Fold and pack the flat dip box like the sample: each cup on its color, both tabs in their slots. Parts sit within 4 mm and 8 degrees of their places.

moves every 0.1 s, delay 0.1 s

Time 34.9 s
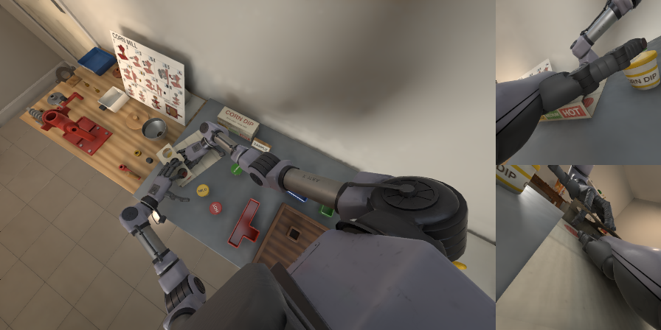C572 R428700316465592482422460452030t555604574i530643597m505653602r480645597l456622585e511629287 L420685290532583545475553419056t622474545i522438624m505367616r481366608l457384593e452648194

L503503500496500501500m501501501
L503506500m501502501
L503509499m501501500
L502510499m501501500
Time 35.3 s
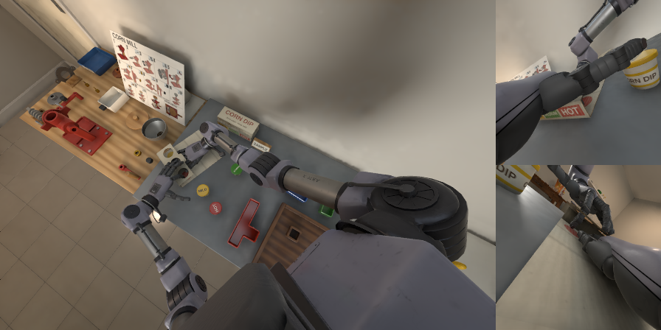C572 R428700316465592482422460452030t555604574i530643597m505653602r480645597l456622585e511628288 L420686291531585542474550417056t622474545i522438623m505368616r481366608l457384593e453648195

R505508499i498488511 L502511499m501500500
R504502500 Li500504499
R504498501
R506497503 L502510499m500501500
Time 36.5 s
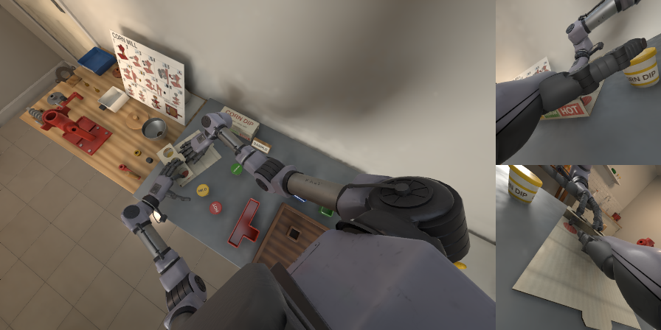C572 R441692327483598493416482449023t555604574i529636604m505648608r480645597l456622585e516634284 L420686291532584543474552418057t622474545i522437623m505366614r481366608l457384593e453648195

R524479519507500488500i501506494m500499501 L502510499497500501500
R521475516504500492500i501506494m500504497 L502510499494499502500
R518473509501499496500m500506494 L502510500492499502500
R516474498499498500500m500505494 L502511500492500502500
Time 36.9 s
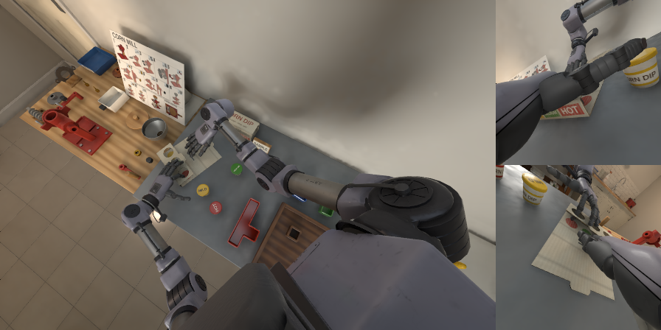C572 R450683335497600501414498449027t555604574i530642598m505649607r480645597l456622585e517634285 L420686291531586541474549417057t622474545i522437623m505366615r481366608l457384593e453648196

R514477485497496503500m500503496 L502512499493500502500
R512482474494495505500
R509487476494495505500
R505494486
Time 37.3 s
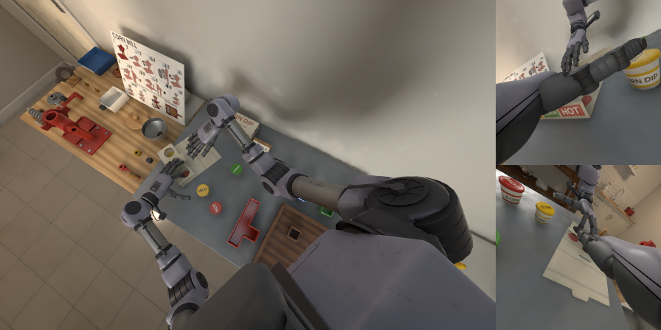C572 R455674328492600496418491444029t555604574i530643597m505653602r480645597l456622585e522638282 L420686291530588537473545415057t622474545i522437622m505367615r481366608l457384593e454648197

hold
hold
hold
Rt503498501i500499502m500499501
Rt519481511i499491510m500482515r501491509l500498502
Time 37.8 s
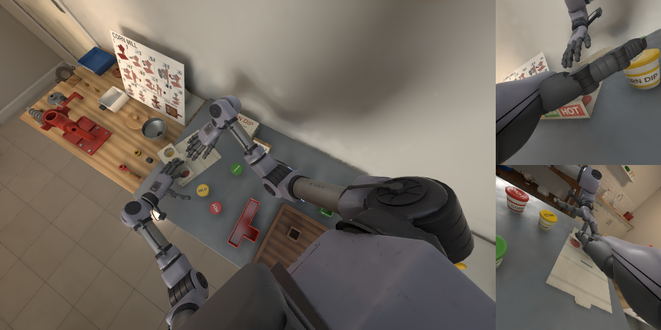C572 R456673326491599494418489443029t555604574i530643597m505653602r480645597l456622585e523639281 L420686291530588537473545415057t622474545i522437622m505367615r481366608l457384593e454648197

Rt521453530i497478520m500428521r505452523l504482514
Rt499425544i496468523m500399488r508410505l513439515
Rt456412539i497472516m500419458r507413464l516421483
Rt442431520m500465457r504449450l511442459
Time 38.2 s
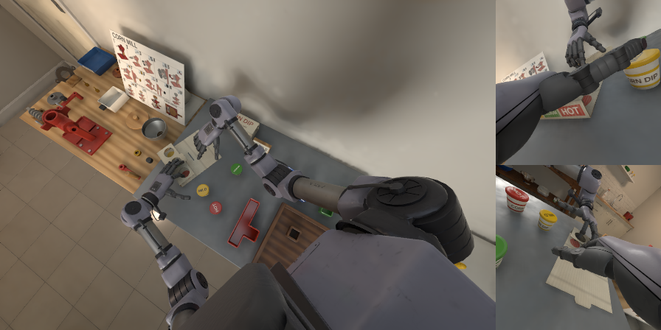C572 R456673326491599494418489443029t570544613i527616620m505560610r487569614l466577604e523639281 L420686291530588537473545415057t622474545i522437622m505367615r481366608l457384593e454648197

Rt460461503
Rt484482497m500498493
Rt492493498m500500495r500500494l500500495
R501503499t494504501i500499500l500500498
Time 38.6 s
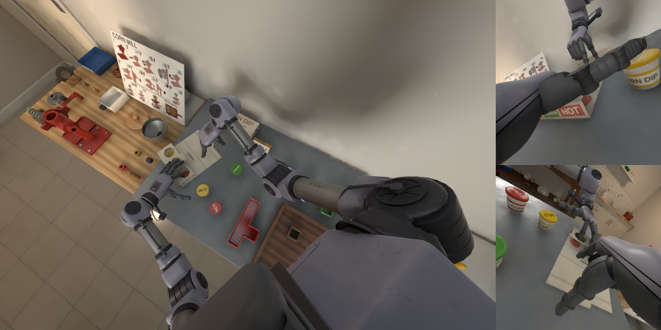C572 R456673326491599494418489443067t521489624i525601626m505543577r489540570l473538561e523639281 L420686291530588537473545415057t622474545i522437622m505367615r481366608l457384593e454648197

R500508499500500501500t496509501i500496500
R500512499499500501500t498512500i499494499
R500514499499500501500t500511498i500496498
R500513499t500509494i500497498
